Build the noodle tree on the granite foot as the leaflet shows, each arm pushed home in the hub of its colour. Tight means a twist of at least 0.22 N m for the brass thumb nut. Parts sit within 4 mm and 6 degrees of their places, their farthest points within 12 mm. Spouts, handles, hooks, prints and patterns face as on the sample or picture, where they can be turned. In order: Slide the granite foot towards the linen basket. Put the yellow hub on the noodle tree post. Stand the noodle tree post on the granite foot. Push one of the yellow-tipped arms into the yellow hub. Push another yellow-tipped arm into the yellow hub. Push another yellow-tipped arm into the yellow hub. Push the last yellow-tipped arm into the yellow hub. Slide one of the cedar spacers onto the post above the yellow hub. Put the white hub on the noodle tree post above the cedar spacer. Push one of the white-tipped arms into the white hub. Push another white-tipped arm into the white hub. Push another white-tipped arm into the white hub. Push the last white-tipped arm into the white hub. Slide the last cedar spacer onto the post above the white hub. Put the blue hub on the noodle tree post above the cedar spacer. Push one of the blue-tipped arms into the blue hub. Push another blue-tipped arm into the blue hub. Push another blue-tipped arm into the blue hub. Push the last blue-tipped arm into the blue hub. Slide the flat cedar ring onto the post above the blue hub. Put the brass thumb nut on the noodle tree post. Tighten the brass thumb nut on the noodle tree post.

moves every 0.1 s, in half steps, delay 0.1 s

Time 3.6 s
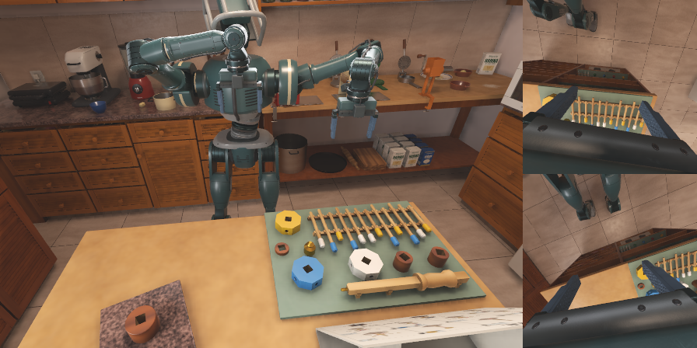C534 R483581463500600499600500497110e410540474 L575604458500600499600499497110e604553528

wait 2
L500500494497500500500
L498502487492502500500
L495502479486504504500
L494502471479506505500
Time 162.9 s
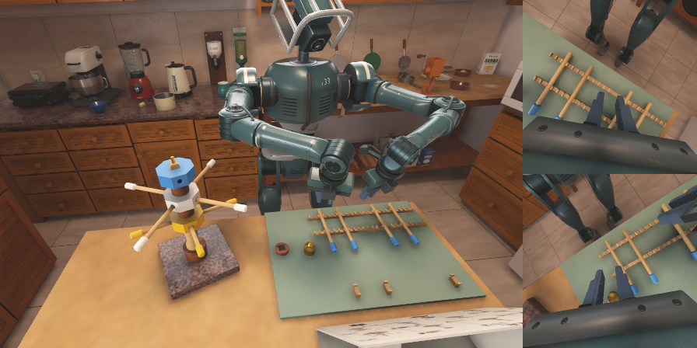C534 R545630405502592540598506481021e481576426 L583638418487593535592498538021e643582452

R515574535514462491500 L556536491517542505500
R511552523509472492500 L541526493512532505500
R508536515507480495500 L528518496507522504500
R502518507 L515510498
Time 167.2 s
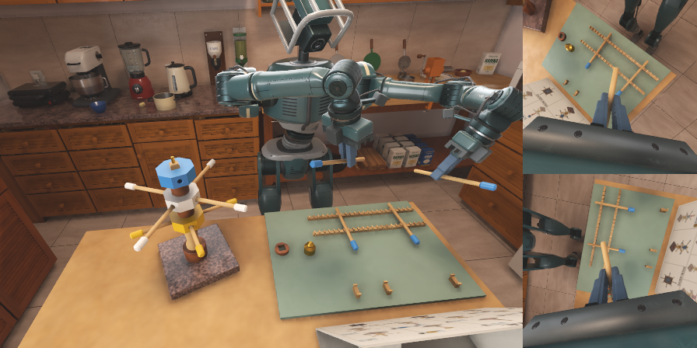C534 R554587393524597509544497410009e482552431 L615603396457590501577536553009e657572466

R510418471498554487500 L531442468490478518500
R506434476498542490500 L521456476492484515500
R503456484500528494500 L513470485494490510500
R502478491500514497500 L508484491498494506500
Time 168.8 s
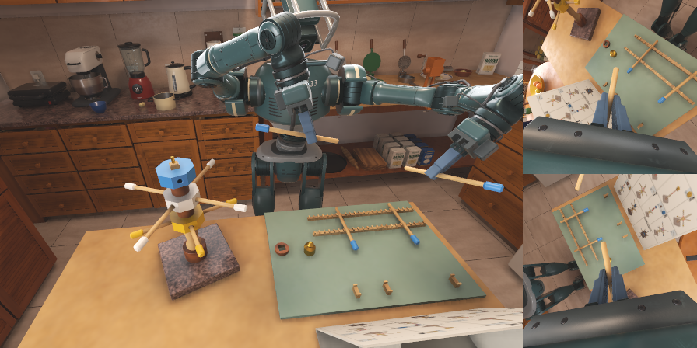C534 R523567383533594488484493402009e461543444 L589588374442581494569552550009e637570446

B504470423
B503469422
B503470424
B503471427
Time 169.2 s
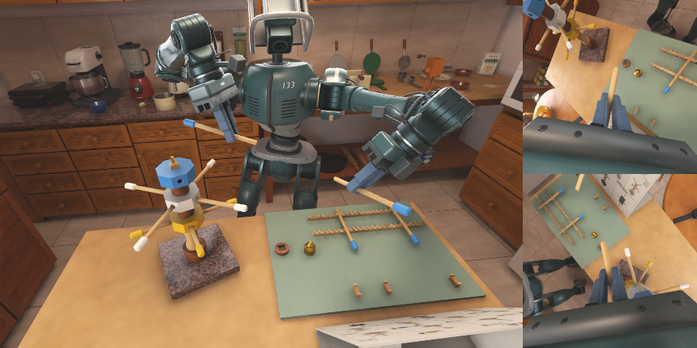C534 R474567389529594480460493409009e426543467 L536588364443581509579552532009e596570419

B504474434
B503478442
B503482452
B502486465
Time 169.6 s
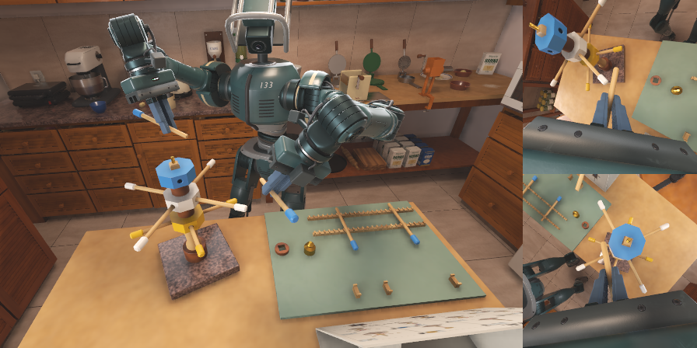C534 R442567400525594476445493417009e412543481 L500588365445582518583552518009e573570410

B502490477
B501496490
hold
hold
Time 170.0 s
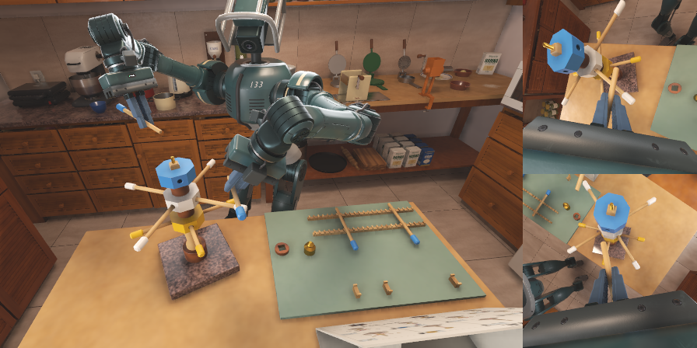C534 R429567407523594474439493421009e405543490 L483588367447582522585552511009e560570407

hold
hold
R504512501499508499500 L485498492502496504500
R511526499497518495500 L469496481502492510500
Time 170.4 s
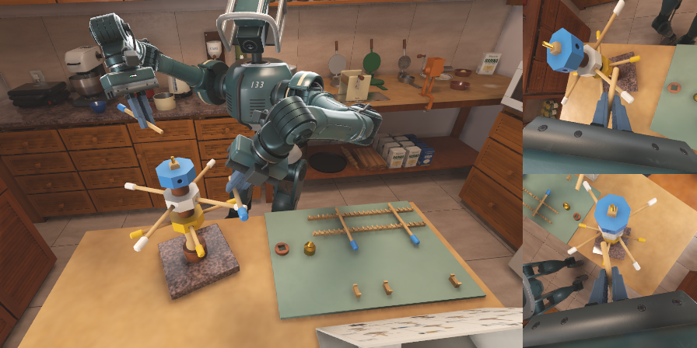C534 R430567407523594474439493421009e405543489 L484588367446581522584553512009e561570407

R517544496494530492500 L449494470504486517500
R518556498492540488500 L433490461507482522500
R524560500492542485500 L428490460508480524500
R523556502492538485500 L433490461508482524500
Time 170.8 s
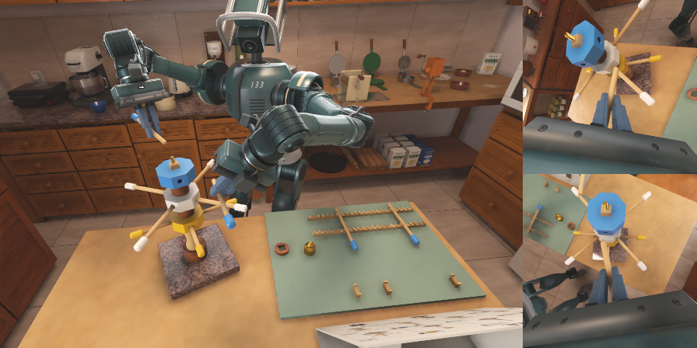C534 R433575406522591466424494435009e398545494 L475587361436574520577561521009e554571405

R518544500495530488500 L450492469508486518500
R511530499497520492500 L466494478505490512500
R506514500498510496500 L482496490
hold
